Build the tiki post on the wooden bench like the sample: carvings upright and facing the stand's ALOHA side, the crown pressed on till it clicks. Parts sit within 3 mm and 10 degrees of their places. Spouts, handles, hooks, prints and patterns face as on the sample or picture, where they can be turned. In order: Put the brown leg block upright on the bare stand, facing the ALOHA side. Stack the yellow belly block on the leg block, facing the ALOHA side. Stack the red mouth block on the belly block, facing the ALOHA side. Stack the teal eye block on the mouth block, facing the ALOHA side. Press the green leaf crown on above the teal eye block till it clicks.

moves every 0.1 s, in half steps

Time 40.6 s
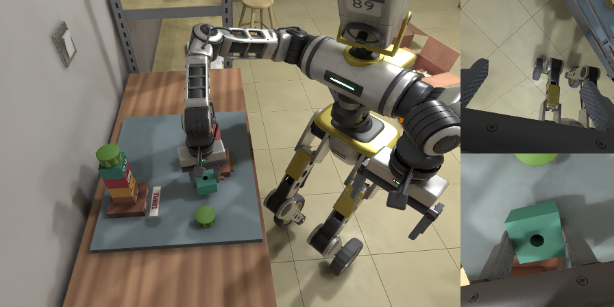C546 R479668385500600500402500479052e480605457 L568630331500600500434500575110e640577344

R507414513502542501500
R508408515502552501500
R507408517500558500500
R508412520500560500500
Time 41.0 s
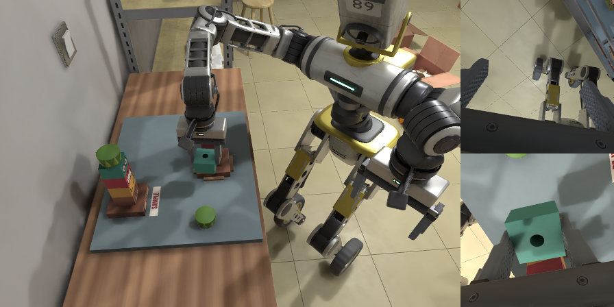C546 R480649388500600500401500516052e483594460 L568630331500600500434500575110e640577344

R507418522503560499500
R508426524503560499500
R507434526500560500500
R506444532500560500500
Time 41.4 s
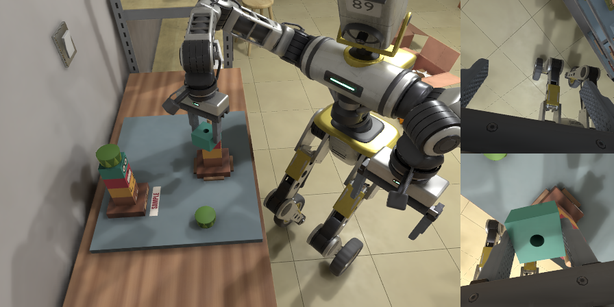C546 R482633393500600500418500557052e486585465 L568630331500600500434500575110e640577344

R505456539501562498500e511468535
R505470543501562498500
R503480542500560500500
R502496539502560501500
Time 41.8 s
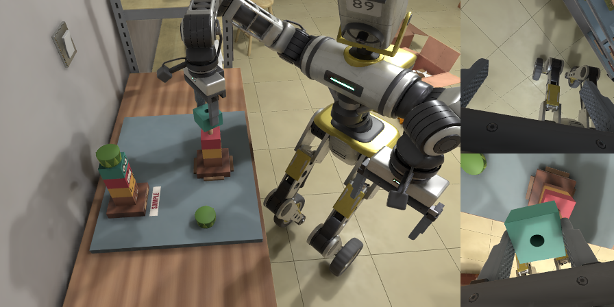C546 R483626401501600500447501585052e488580473 L568630331500600500434500575110e640577344

R500508536502558501500
R499512529499550502500
R498512521499540502500
R499512515500526500500
